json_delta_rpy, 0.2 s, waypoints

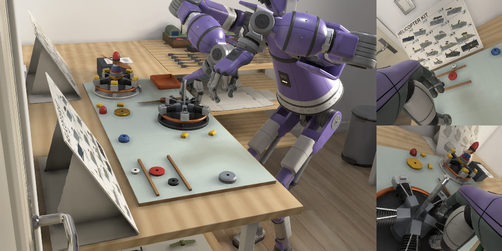R 461 -68 63, 2 1 -100, 33 -94 0, 23, tips 15 26 124, 24 64 125, 6 64 125, -10 42 56. L 582 220 214, 0 0 -100, -100 0 0, 40, tips 15 -19 124, 24 -74 125, 6 -74 125, -10 -40 66. Base. Camera 1420 1081 675, -58 -70 -43, -79 62 6

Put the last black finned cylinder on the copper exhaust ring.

{"right": {"position": {"x": 0.0, "y": 0.1, "z": -0.2}, "grip": 0.26, "thumb": {"thumb_x": 0.0, "thumb_y": -0.8, "thumb_z": 0.0}, "index": {"index_x": 0.0, "index_y": 1.9, "index_z": 0.0}, "middle": {"middle_x": 0.1, "middle_y": 2.0, "middle_z": 0.0}, "ring": {"ring_x": 0.0, "ring_y": -0.5, "ring_z": 0.5}}, "left": {"position": {"x": -0.1, "y": 0.0, "z": 0.1}, "thumb": {"thumb_x": -0.4, "thumb_y": 0.6, "thumb_z": 0.0}, "index": {"index_x": 0.0, "index_y": -0.4, "index_z": -0.1}, "middle": {"middle_x": 0.0, "middle_y": -0.1, "middle_z": 0.0}, "ring": {"ring_x": 0.0, "ring_y": 0.0, "ring_z": 0.1}}, "base": {"forward": -0.1, "left": 0.2, "turn_left": 0.0}}
